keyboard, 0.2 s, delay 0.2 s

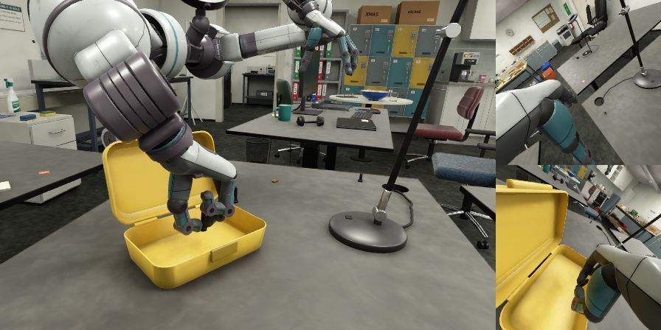R -63 262 484, 0 100 1, 73 0 68, 0, tips 24 43 134, 27 70 136, 8 55 81. L 236 0 1027, 0 100 0, -91 0 42, 119, tips 22 14 152, 30 -130 154, 6 -130 154. Camera 321, 1 29 96, 100 -3 0

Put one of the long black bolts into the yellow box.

R> a2 f8 w1 middle 0 0 1
